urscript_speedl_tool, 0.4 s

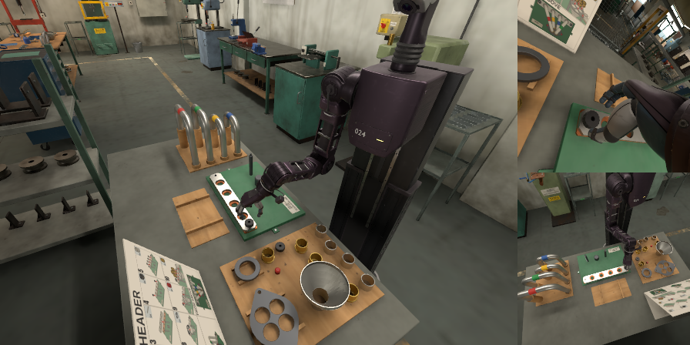R -24 657 614, 1 100 0, -99 1 -11, 47, tips 12 9 104, 20 69 105, 5 69 105, -8 34 55, -18 33 47. Base. Camera 741, 0 60 80, 100 -1 0

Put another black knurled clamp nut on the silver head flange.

speedl(in_tool([0.048, -0.047, -0.038, 0.00, 0.00, -0.71]), a=5)
rq_move(104)
set_thumb([0.000, 0.000, 0.000])
set_index([0.000, 0.000, 0.000])
set_middle([0.000, 0.000, 0.000])
set_ring([0.000, 0.000, 0.000])
set_little([-0.001, 0.000, 0.005])
set_base([0.000, 0.000, 0.000])
